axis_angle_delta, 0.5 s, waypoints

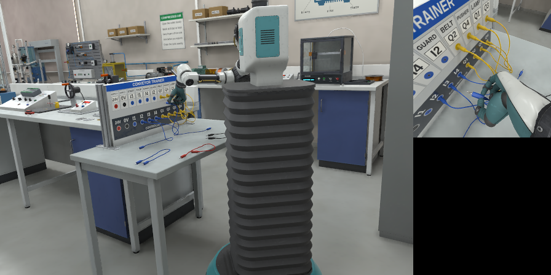R 403 -497 965, 63 8 -78, -36 -85 -38, 1, tips 19 34 106, 19 56 107, 7 45 63, -10 43 56, -22 42 51. Base. Camera 321 1454 1256, -6 -97 -25, -100 7 -6

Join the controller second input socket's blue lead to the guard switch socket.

position: 3.3 -5.4 1.8; rotation: 0.44 0.45 -0.78 15.7; gripper: 0.1; thumb: 0.0 0.5 -0.2; index: 0.1 -0.4 -0.2; middle: 0.0 0.0 0.0; ring: 0.0 0.0 0.0; little: 0.0 0.0 0.0
base: 0.0 0.0 0.0
